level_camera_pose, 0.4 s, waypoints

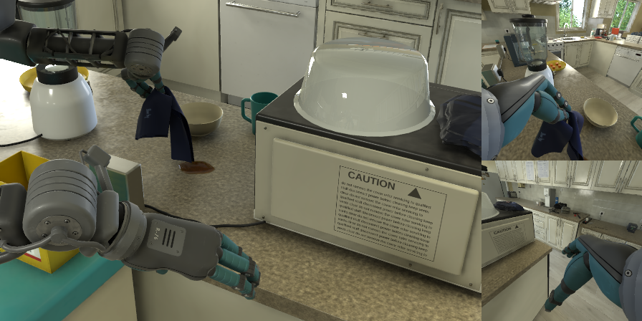R -44 518 617, 19 87 45, 97 -10 -21, 96, tips 15 -12 123, 21 106 124, 4 106 125, -13 107 122. L -193 589 1345, 34 83 44, 75 4 -66, 0, tips 15 -38 125, 27 -48 125, 3 -49 126, -13 -47 121. Camera 1699, 0 50 86, 100 0 0
R489629404519587545597490479096t500500500i500500500m500500500r500500500 L452647586534583544575504434000t500500500i500500500m500500500r500500500

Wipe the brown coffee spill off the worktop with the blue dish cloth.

Lt502476491i493512495m502508496r500500501
